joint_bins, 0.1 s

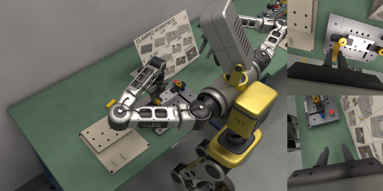R joints 103 84 -98 120 -63 75 -52, 351 -259 150, 4 50 -86, 100 -8 0, 41. L joints 97 54 -82 133 102 -97 77, 310 175 158, 1 0 -100, -6 -100 0, 17. Torso joints 407. Base. Camera -303 875 1185, 48 -48 -74, -71 -71 1

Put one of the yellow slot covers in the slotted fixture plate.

128 128 128 128 128 128 128 95 119 127 121 134 115 134 134 0 128 128 128 128
